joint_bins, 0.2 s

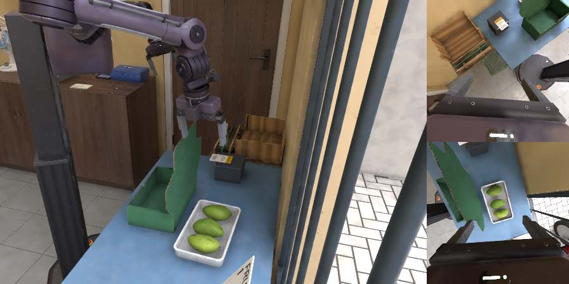R joints 42 110 -53 125 -64 6 69, 341 -428 366, 17 6 -98, 68 -73 7, 110. L joints 94 98 -100 129 -59 10 46, 382 287 369, 26 -43 -86, -95 -28 -14, 110. Torso joints 908. Base. Camera 95 -1191 767, 30 84 -46, 95 -32 4

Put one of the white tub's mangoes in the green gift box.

126 130 119 121 134 128 145 162 128 129 128 128 128 128 127 255 128 128 128 128
